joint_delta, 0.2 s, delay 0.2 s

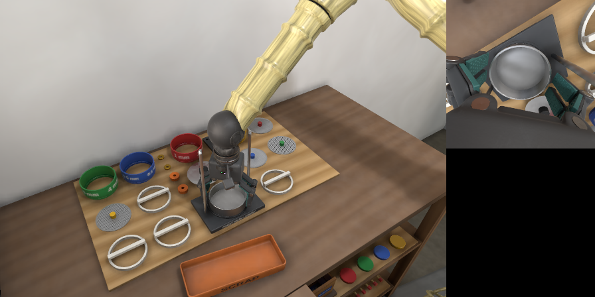R joints 121 18 42 105 116 50 -40, 713 -37 51, 0 0 -100, 97 24 0, 112. Torso joints 596. Base. Camera 424 496 748, 37 -66 -65, -88 -47 -3

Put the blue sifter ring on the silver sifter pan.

R557522532502552564468500 B500500500
